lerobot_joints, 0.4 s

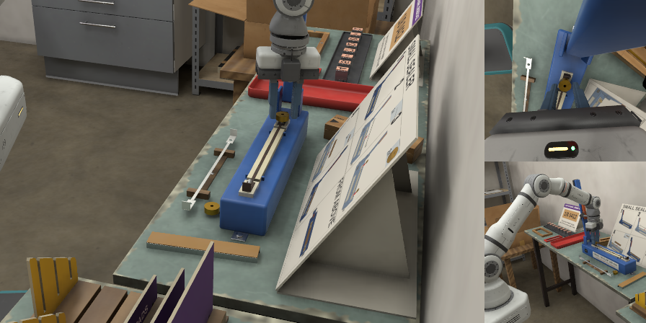R joints 7 45 74 0 61 -98, 705 -78 92, -1 1 -100, 100 1 -1, 30. Torso joints 443. Base. Camera 506 -1198 592, 10 88 -47, 100 -9 4
{"j1.pos": 7.0, "j2.pos": 45.3, "j3.pos": 74.5, "j4.pos": 0.3, "j5.pos": 60.6, "j6.pos": -97.7, "grip.pos": 27, "t1.pos": 442.9, "forward.pos": 0.0, "left.pos": 0.0, "turn_left.pos": 0.0}

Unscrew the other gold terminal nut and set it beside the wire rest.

{"j1.pos": 6.7, "j2.pos": 44.8, "j3.pos": 75.6, "j4.pos": 0.0, "j5.pos": 60.1, "j6.pos": -39.1, "grip.pos": 27, "t1.pos": 442.9, "forward.pos": 0.0, "left.pos": 0.0, "turn_left.pos": 0.0}
